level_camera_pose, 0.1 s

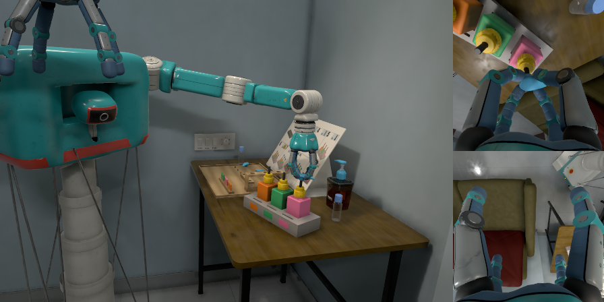R -193 6 410, 0 100 0, 54 0 84, 126, tips 0 -73 123, 72 0 123, 0 72 123, -72 0 123. L 236 303 901, 2 100 -6, 90 0 44, 21, tips 0 18 123, 16 0 122, 0 -16 122, -19 0 123. Base. Camera 1222, 1 26 97, 100 -3 0
R452501352500600500554500584126t500500500i500500500m500500500r500500500 L559576475502600494590500544021t500500500i500500500m500500500r500500500 B500500500

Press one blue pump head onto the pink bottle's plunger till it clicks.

R452502352 L559578475502600494593501537006t499484491i482503491m497519490r523503487
